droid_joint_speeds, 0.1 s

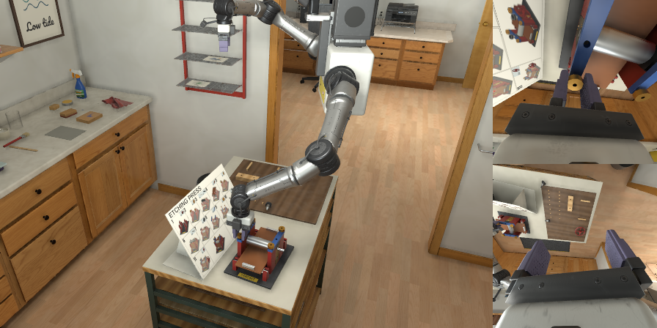R joints 122 21 -99 79 -62 98 -123, 544 -87 699, 0 0 -100, 0 -100 0, 94. L joints 31 67 -57 71 77 -61 -107, 425 598 156, 0 0 -100, -95 30 0, 23. Torso joints 748. Base. Camera 345 1841 1195, 4 -86 -50, -100 -5 1

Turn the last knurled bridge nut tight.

[0.00, 0.00, 0.00, 0.00, 0.00, 0.00, 0.00, 0.00, 0.02, 0.00, -0.06, 0.04, -0.04, 0.06, -1.88, 1.00, 0.000, 0.000, 0.000, 0.00]
